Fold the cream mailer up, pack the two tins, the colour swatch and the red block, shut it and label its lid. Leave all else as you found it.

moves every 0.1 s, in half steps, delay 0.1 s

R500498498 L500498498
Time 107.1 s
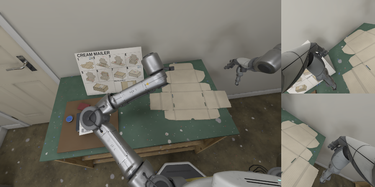C557 R619660380500600500496500600104t509490633i525612635m507613635r489613631e687645312 L506653380500600500504500400104t509510633i525388635m506387635r489387631e438640310

R500496498 L500496498
R500490498e498494502 L500490498e502494502
R500480498e498484502 L500480498e502484502
R500470496e498476504 L500472496e500476502
R500464496e498468504 L500466496e500470502
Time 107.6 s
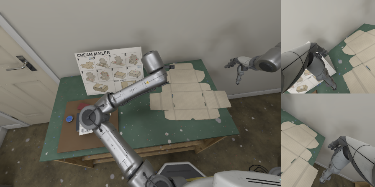C557 R619656380500600500496500600104t509490633i525612635m507613635r489613631e687642312 L506649380500600500504500400104t509510633i525388635m506387635r489387631e438636310

R498458498e496462502 L498458498e502462504
R498452498e494458505 L498450498e504460504
R500450498e494458505 L500448498e504458504
R500452498e496460504 L500454498e504460504
R500456498e496462504 L500458496e502462504
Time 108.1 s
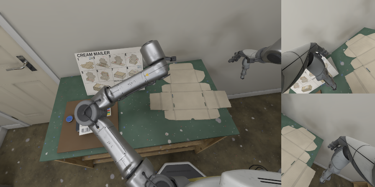C557 R619644380500600500496500600104t509490633i525612635m507613635r489613631e687630313 L506637380500600500504500400104t509510633i525388635m506387635r489387631e438625310

R500458498e498462502 L500458496e502462502
R500462496e498464502 L500462498e502464504
R500460496e498464502 L500460498e502464504
R500460498e498462504 L500460498e502462504
R500458498e496460504 L500458496e502460502
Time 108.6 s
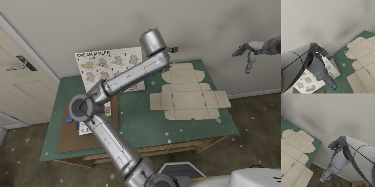C557 R619633380500600500496500600104t509490633i525612635m507613635r489613631e687619313 L506626380500600500504500400104t509510633i525388635m506387635r489387631e438614310

R500458498e496462504 L500458496e502462502
R500456498e496462504 L500456498e504464504
R500462498e496466504 L500462498e502466504
R500460498e498464504 L500460498e502464504
R498456496e496458502 L500456498e502460504
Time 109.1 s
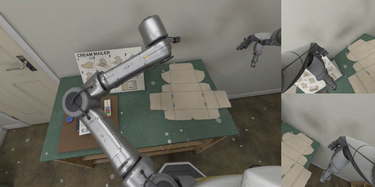C557 R619623381500600500496500600104t509490633i525612635m507613635r489613631e687610313 L506616380500600500504500400104t509510633i525388635m506387635r489387631e438605310

R498456496e496460502 L500458496e502462502
R500464496e496468504 L498464496e502468502
R500464498e498470504 L500464498e502468504
R500458498e496462504 L500458498e502462504
R500456498e496460502 L500456496e502460504
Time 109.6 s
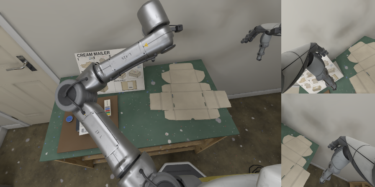C557 R619611381500600500496500600104t509490633i525612635m507613635r489613631e687597313 L506604380500600500504500400104t509510633i525388635m506387635r489387631e438592310

R500458496e496462502 L500458496e502462504
R500460496e496464504 L500460496e502464504
R500456498e496462504 L500456498e502462504
R500458498e496460504 L500458498e502462504
R500456498e496458502 L500456498e502460504
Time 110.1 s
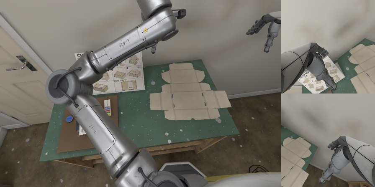C557 R619601381500600500496500600104t509490633i525612635m507613635r489613631e687588313 L506594380500600500504500400104t509510633i525388635m506387635r489387631e438583310

R500458496e496460502 L500458496e502462502
R500462496e496468504 L498464496e502468502
R500468496e498472504 L498470498e500472504
R498476498e500474502 L500476498e500474504
R498486498e498484502 L500484498e498486502
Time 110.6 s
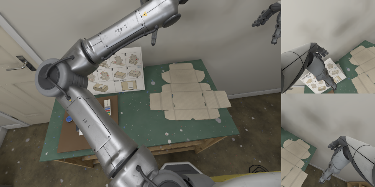C557 R619591380500600500496500600104t509490633i525612635m507613635r489613631e687578312 L506585380500600500504500400104t509510633i525388635m506387635r489387631e438573310

Le500498502
hold
R500496498
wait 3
L500498496i498500500m499509500r500502500
Li496500500m499532493r499527500
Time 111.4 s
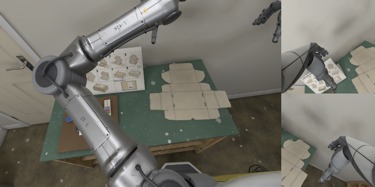C557 R619590380500600500496500600104t509490633i525612635m507613635r489613631e687575312 L506584380500600500504500400104t509510633i525388635m506387635r489387631e438570310

Li493500500m499556471r499558481
Li494500500m501550453r500562454
Lm502529456r501537447
Lm502509475r501512466
Lm500502490r501502487
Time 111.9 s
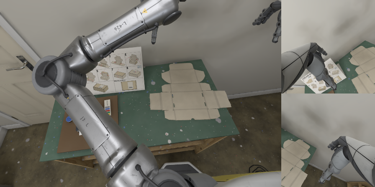C557 R619590381500600500496500600104t509490633i525612635m507613635r489613631e687575312 L506584380500600500504500400074t509510633i517388634m506452586r488456582e438570310

Li499500500r501500493
Lm500500499
hold
hold
hold
Rm500499500
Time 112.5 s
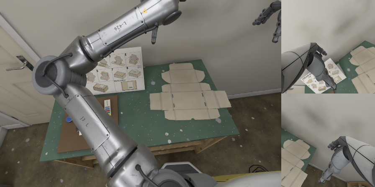C557 R619590381500600500496500600104t509490633i525612635m507613635r489613631e687575312 L506584380500600500504500400074t509510633i516388634m507453580r489457572e438570310

Ri498500500m499487501r500493501
Ri495500500m498454486r499465497
Ri493500499m499443464r500436470
Ri494500499m501455452r500442450
Rm501480464r503471448
Rm501495484r501494470
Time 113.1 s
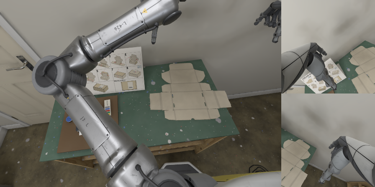C557 R619590381500600500496500600076t509490633i518612634m505553601r488549603e687575312 L506584380500600500504500400074t509510633i516388634m507453580r489457572e438570310

Rm501498493r500501489
Rm501500495r500500496
Rm500500496r500500498
hold
hold
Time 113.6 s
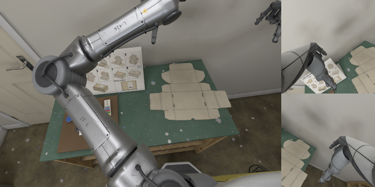C557 R619590381500600500496500600074t509490633i517612634m506547580r489543571e687575312 L506584380500600500504500400074t509510633i516388634m507453580r489457572e438570310

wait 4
R498498496
R491500493498500504500
R481506490495500513500
R468510485492500521500e500510502
R455514479487500530500e500512502
R445514472484500540500e502524502
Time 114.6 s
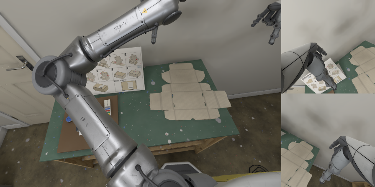C557 R615592379491600496496503600074t509490633i517612634m506547580r489543571e687577312 L506584380500600500504500400074t509510633i516388634m507453580r489457572e438570310

R434510465477502549500e504532502
R427502458470506556500e500532504
R423492454461510565500e502536502
R422480452451514572500e504540500
R429462455442518577500e510544495
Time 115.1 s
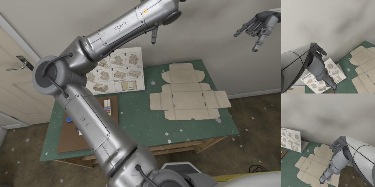C557 R592592367441576473493528596074t509490633i517612634m506547580r489543571e689585312 L506584380500600500504500400074t509510633i516388634m507453580r489457572e438570310

R440444462430522582500e509546493
R457432478419526583500e507550493
R476422501409530584500e507556491
R496420523399532585500e507556489
R513428545390530582500e505554489
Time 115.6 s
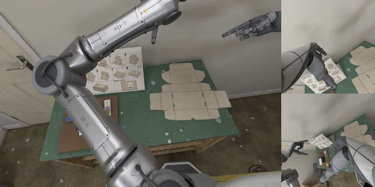C557 R578571363405489470472576559074t509490633i517612634m506547580r489543571e692597309 L506584380500600500504500400074t509510633i516388634m507453580r489457572e438570310

R521446560386526577500e503542492
R518470570385522569500e500532496
R515500581384520561500e498522498
R511536585381520553500e498512500
R511574585378522547500e498512500
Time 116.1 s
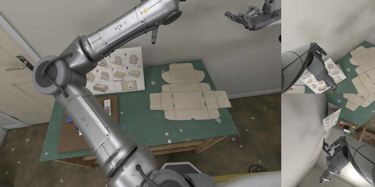C557 R584561385434436539427566485074t509490633i517612634m506547580r489543571e693602307 L506583380500600500504500400074t509510633i516388634m507453580r489457572e438570310

R513610579378524540500e498512500
R513642563377526532500e500504500
R514670541376526528500
R518686516380528521500
R523694487381530517500e503508494
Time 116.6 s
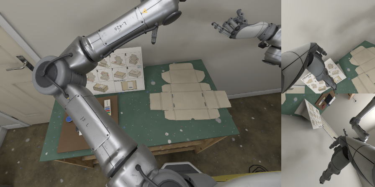C557 R588595404462493592408507462074t509490633i517612634m506547580r489543571e693604306 L506584380500600500504500400074t509510633i516388634m507453580r489457572e438571310

R526692459387530512500e505510491
R523680435392528508500e507504491
R523660419402526505500e505500493
R520636409412524502500e504498496
R516612408421520497500e502502498
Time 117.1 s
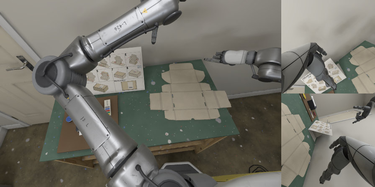C557 R596649391480576562404473503074t509490633i517612634m506547580r489543571e695607303 L506583380500600500504500400074t509510633i516388634m507453580r489457572e438570310

R512590410433516495500
R509566421445514496500
R509546437457510497500
R505530453472506497500
R503516474484504498500
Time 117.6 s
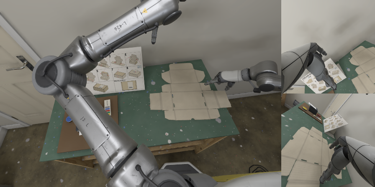C557 R600673367487599511406484531074t509490633i517612634m506547580r489543571e697608301 L506584380500600500504500400074t509510633i516388634m507453580r489457572e438570310

R501506488
hold
hold
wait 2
R500496498
R498496496
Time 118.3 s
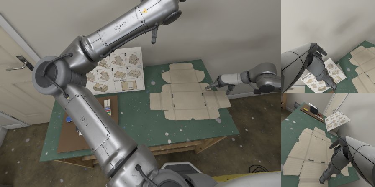C557 R600676363488599504407488534074t509490633i517612634m506547580r489543571e697608301 L506584380500600500504500400074t509510633i516388634m507453580r489457572e438570310

R498496496
hold
hold
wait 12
R463520514501488494500t501505501i500491502 L520532480502500500500t501495501i500507501
R429542530501474490500t501509501i499487502 L540566463t501491501i500510501
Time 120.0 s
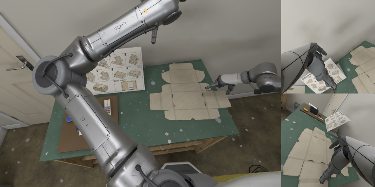C557 R599676364489599504406488533073t509490633i517612634m506547580r489543571e694610304 L506584379500600500504500400073t509510633i516388634m507453580r489457572e438572310

R411550536503470488500t502511501i500486501 L544580463502502500500t502489501i500512501
R411550536505470487500t502510500i500489498 L542580463502502500500t502490500i500510500
R415548533505470489500t502509499i500490495 L546578457502502500500t502491499i500510497
R423542531503472490500t502509496i500490492 L547574455t502491495i500510493
R454524517503484494500t502510493i500492492 L548574457502500500500t502491492i500510490
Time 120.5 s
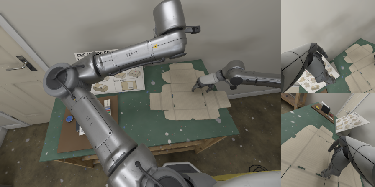C557 R579689373497600504400497508048t511505634i516592633m506547580r489543571e674618321 L518604370500600503503503400050t511495634i516406635m507453580r489457572e438581313

R484506504t503510490i500496495 L548576459t502491490i500504495e518542520
R502496498502500500500t501504495i500497496 L550578458502502500500t501495495i500504495
Rt501503496 L550576458504502500500t501496496
Rt500503500i500498500 L548578461t500498502i501504499r500500499
Rt500511500i501489498m500500498r500501498 L546578461502502500500t501487500i502513498m500500497r500500497
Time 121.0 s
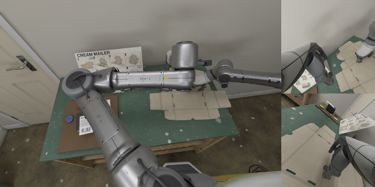C557 R573692376500600505400500500032t514517625i516582624m506547580r489543571e666620325 L530625359500600505503505400032t514483624i516417624m507453580r489457572e444593318

Rt500500499i500501499m500500501r501500500 L546578461t500500499i500500499m500501500r499500500
Rt500498498m500500501r500500501 L546578459502500500500t500502497m500500501r500500501
R500498498 L546576459502500500500
L546576459502502500500e547556511
L548578461502502500500
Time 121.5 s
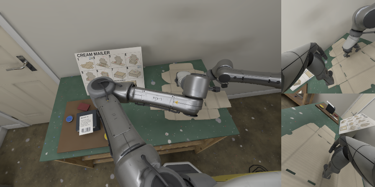C557 R573692376500600505400500500029t514519623i516582623m506547580r489543571e666620325 L543647349500600507502507400029t515481622i517418623m507453580r489457571e455611323

L546578461504502500500
L546578459
L544578459502500500500e550560497
L542580463502500500500e546554495
L537584468504502500500e537554488
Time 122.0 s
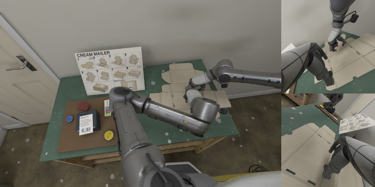C557 R573692376500600505400500500030t514519622i516583623m506547580r489544572e666620325 L556669338500600510501510400030t514481622i517418623m507453580r489457571e469629324

L526588477e522550481
L512586485502502500500e510542479
L503554492e502524486
hold
hold
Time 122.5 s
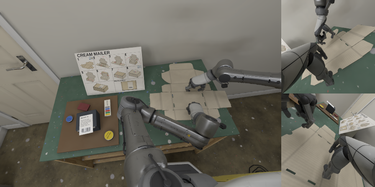C557 R573692376500600505400500500030t514519622i516583623m506547580r489544572e666620325 L562691333499599512500512401030t514481622i516418623m507453580r489457571e476641319

L500498498
hold
hold
L498498498
L498496496
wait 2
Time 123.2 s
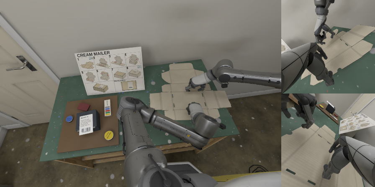C557 R573692376500600505400500500030t514519622i516583623m506547580r489544572e666620325 L562690333500599512499512401030t514481622i516418623m507453580r489457571e476641319

hold
R491534493 L493520507512498501500
R485566490 L489542511522498500500
R489560491500498500500 L491552511516500500500e495518487
R495538494 L493548509e495510490
R500530496 L496528504e495506494
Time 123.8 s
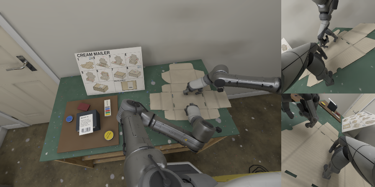C557 R571703375500600505400500499030t514519622i516583623m506547580r489544572e662627324 L560699336499597522500522403030t514481622i516418623m507453580r489457571e475645317

R502526496 Le496502498
R502526496i500500502 L500500498
hold
hold
Rt500502502
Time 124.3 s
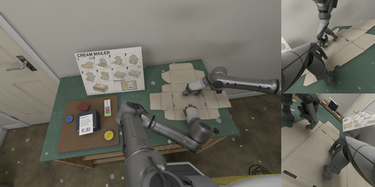C557 R570705375500600506400500499031t514517621i517582622m506547580r489544572e661627325 L560702336499597523500523403030t514481622i516418623m507453580r489457571e475645316

Rt500502503i499501504
Rt500503503
hold
Rt500503503i499502503
L498500502
Rt500504503i499503503
L500500502
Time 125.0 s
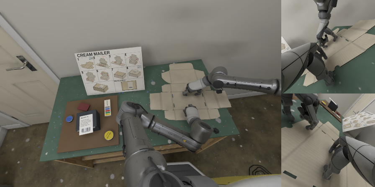C557 R570704375499600506400499499030t514518622i516582623m506547580r489544572e662627325 L560702336499597523500523403030t514481622i516418623m507453580r489457571e475645316

L500500502
hold
Ri499503503
L498504502
Rt500504502 L500510502
Ri499504503 L501512506
L499506512
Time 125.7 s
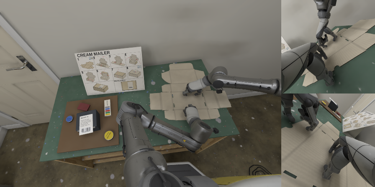C557 R571704375500600506400500499030t514518623i516582624m506547580r489544572e662627325 L560703337499597523500523403030t514481622i516418623m507453580r489457571e475646316

Ri499504502 L498500518
L498500520e499488508
L498502518t501497500
Rt500504501i499504502 Lt501493500
L495504511t502490501
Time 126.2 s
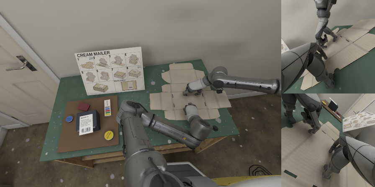C557 R571704375500600506400500499030t514519623i516582623m506547580r489544572e661627325 L561703340500598522500522402037t513489622i516418623m507453580r489457571e475644317

Lt502488501
Lt502487500
L495504509t503485500
Rt500503501 L497502508t503484499
L497498508t503483499
R502526496 L497494508t503482498
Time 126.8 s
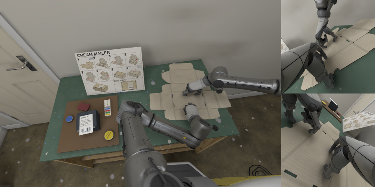C557 R571704375499600506400499499030t514519622i516583623m506547580r489544572e661627325 L561703339499598521500521402037t513488623i516418623m507453580r489457571e475644317

L497488510t503481498
L497482510t504481497
L499476512t504480497
L500474514t504479496
L500472518e497480512
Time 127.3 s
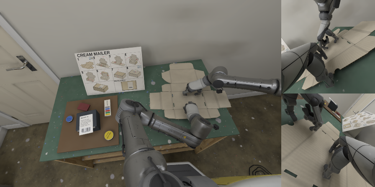C557 R571704375499600506400499500030t515519622i516583623m506547580r489544572e662627325 L560698340500598522500522402035t514486623i516418623m507453580r489457571e474642318

L498470522e498476514
Rt500502502i499503503 L499468526t504480495e497476512
L499470528e497480510
L501480524e497484508
Lt503484498e503492506
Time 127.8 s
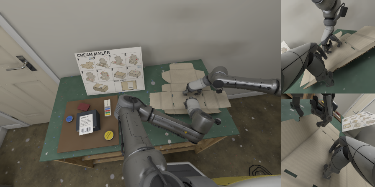C557 R571704375499600506400499500030t514519622i516583624m506547580r489544572e661627325 L560691344499598522500522402030t515482621i516418623m507453580r489457571e474638320

Lt502488499
hold
Rt500502501 Lt501492501
L499512492
L500522462t501493501
L499542454t501494501e508538481
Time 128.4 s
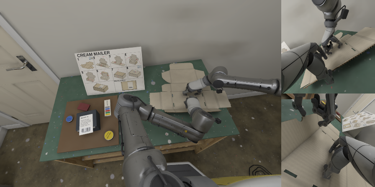C557 R571704375499600506400499500030t514519622i516583624m506547580r489544572e662627324 L560691342500598522500522402024t516476621i516418623m507453580r489457571e474639320

L499564472t499504501e508534481
L500558502t499509501e503520488
L499530526t499509501e498502498
Ri500503502 L492492539498500498500t499507501e487478509
Rt500501501 L480456540494500499500e472458517
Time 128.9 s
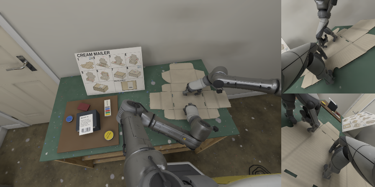C557 R571704375499600506400499500030t515519622i516583624m506547580r489544572e662627324 L561703340499597523500523403028t515479622i516418623m507453580r489457571e475644317

L471442543t500503500e464448518
L467446550t500500499e463446514
L468460560498500500500t500499500e465452510
L471476570t500498500e471460507
L474496575e480470504
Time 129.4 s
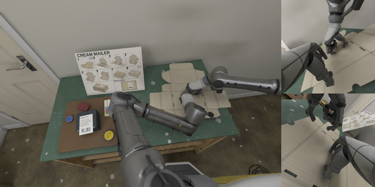C557 R571704375499600506400499500030t515519622i516583623m506547580r489544572e662627324 L554691353500598519500519402031t514482622i516418623m507453580r489457571e467631321

L478514575e490484501
Rt500501502 L487522562e498496500
L492522539e502504500
L498516518e504506500
L501508506e502504500
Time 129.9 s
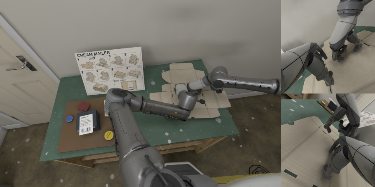C557 R571704375499600506400499500030t515519622i516583623m506547580r489544572e662627324 L549694370499598518500518402030t514481622i516418623m507453580r489457571e464627322

hold
hold
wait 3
L500502498
hold
hold
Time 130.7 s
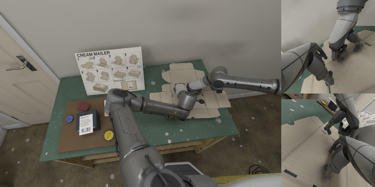C557 R571704375499600506400499500030t515519622i516583623m506547580r489544572e662627324 L549695371500598519500519402030t514481622i516418623m507453580r489457571e465628322

hold
L498504504
L499508506
L498506504
hold
hold
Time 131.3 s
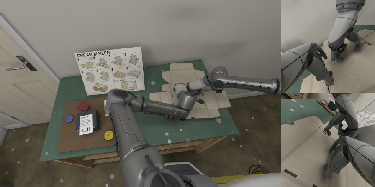C557 R571704375499600506400499500030t515519622i516583623m506547580r489544572e662627324 L549696372500598519500519402030t514481622i516418623m507453580r489457571e465628322

L509490469502500500500
Rt500500502 L517482436e504510498
L522484423502502500500e508514497
L522492423502502500500e514520496
L522498423e519528494
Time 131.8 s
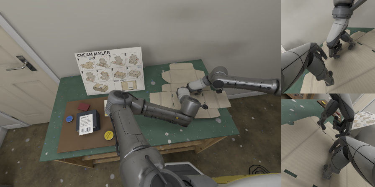C557 R571704375499600506400499500030t514519622i516583623m506547580r489544572e662627324 L553693359500598521500521402030t514481622i516418623m507453580r489457571e466632321

L524504423502500500500e525534493
L524514423e529540491
Ri500503503 L522526429e531542487
L516546448500500502500e526542483
L509560473e518536484
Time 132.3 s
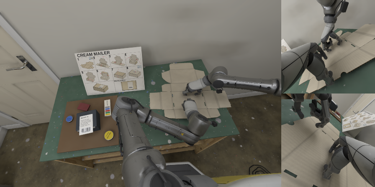C557 R571704375499600506400499500030t514519622i516583623m506547580r489544572e662627324 L558696340501597522500522403030t514481622i516418623m507453580r489457571e472640318

L504542498
L500514518
L499502526
Rt500500502 L499502524
L498502516
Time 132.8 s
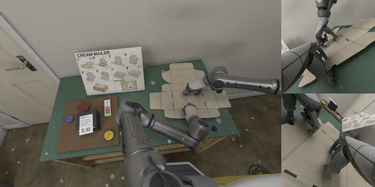C557 R571704375499600506400499500030t514519622i516583623m506547580r489544572e662627324 L560704340500597522499522403030t515481622i516418623m507453580r489457571e474644317

hold
Lt500500501
hold
L496496504
L486472518498500500500t500500501e483472512
L477444531494500499500t500500501e470450519
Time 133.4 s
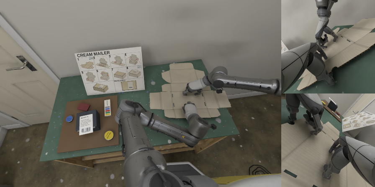C557 R571704375499600506400499500030t514519622i516583624m506547580r489544572e662627324 L560703342500598522499522402031t514482622i516418623m507453580r489457571e473641318

L471438545e464444518
L468446556498500500500t500498500e463446514
L467462568t501496499e467450510
Ri500503502 L468480578t501494499e473458507
L475502581t501493498e482474504
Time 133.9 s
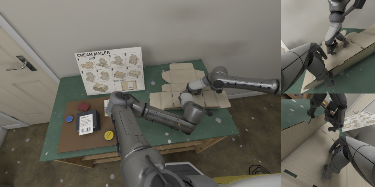C557 R571704375499600506400499500030t514519622i516583624m506547580r489544572e662627324 L553691355500598519500519402034t514486623i516418623m507453580r489457571e466630321

L480518577e492488503
L486522558t501493498e500496502
L494520533t501494499
L496514519t502491500
Lt502488501
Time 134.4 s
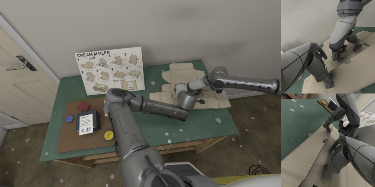C557 R571704375499600506400499500030t515519622i516583623m506547580r489544572e661627325 L550693370500598518499518402036t514487621i516418623m507453580r489457571e464627322

L495512511t502486501
Rt500499502 Lt502485501
Lt503484501
Lt503482501
Lt503481501
